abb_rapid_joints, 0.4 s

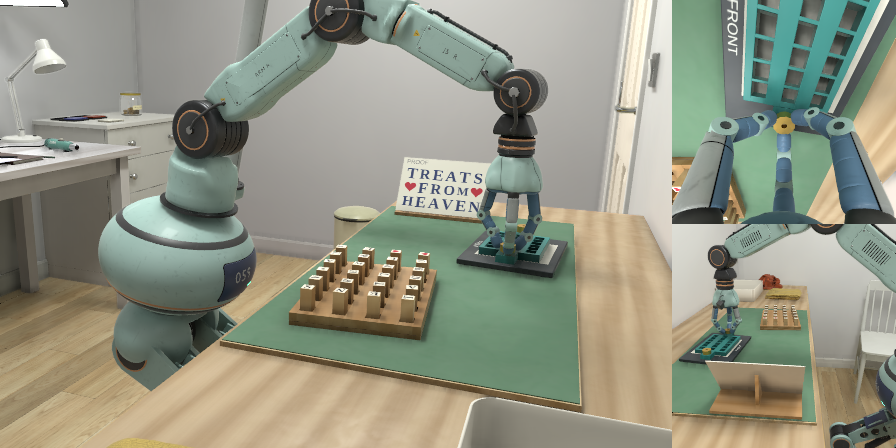R joints 9 36 69 2 63 14, 585 -96 53, 1 -1 -100, 92 -40 1, 20, tips 0 -18 146, 16 9 146, -16 9 146. Torso joints 155. Base. Camera 652 -1195 345, -31 92 -24, 94 33 3
MoveAbsJ [9.1,36.3,69.3,1.8,62.7,13.8], vmax, fine, tool0;
g_MoveTo 20.4;
Set_thumb [0.0,-18.0,145.7];
Set_index [16.2,8.6,146.2];
Set_middle [-15.9,9.1,146.4];
Set_torso [155.4];
Set_base [0.0,0.0,0.0];

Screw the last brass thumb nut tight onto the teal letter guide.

MoveAbsJ [9.2,36.2,69.3,2.1,62.7,68.3], vmax, fine, tool0;
g_MoveTo 5.7;
Set_thumb [0.0,-9.9,142.1];
Set_index [5.8,3.2,141.2];
Set_middle [-6.9,2.9,142.0];
